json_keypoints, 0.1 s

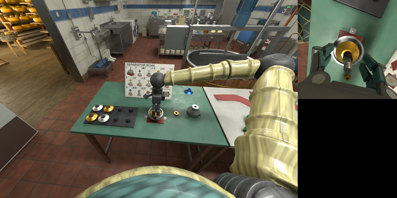R 597 -210 103, 0 0 -100, 93 -36 0, 84. Head -16 42. Camera 130 -24 652, 71 -20 -68, -28 -96 0
{"arm": {"points": [596.5, -209.9, 222.9, 548.1, -191.5, 102.8, 645.5, -229.1, 103.1]}, "head": [-0.281, 0.742]}

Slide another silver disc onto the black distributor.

{"arm": {"points": [599.2, -198.4, 239.6, 550.7, -180.2, 119.5, 648.1, -217.7, 119.8]}}
